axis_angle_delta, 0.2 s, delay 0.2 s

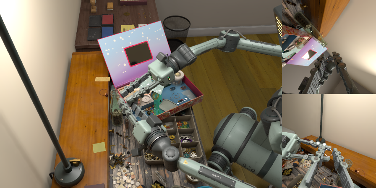R 506 470 237, 29 92 -26, 94 -33 -12, 26. L 498 491 218, 94 -34 -8, 34 80 50, 26. Camera 141 878 856, 41 -53 -75, -78 -62 1

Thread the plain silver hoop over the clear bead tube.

right gripper: 2.0
left position: 0.0 0.0 0.0; gripper: 4.1
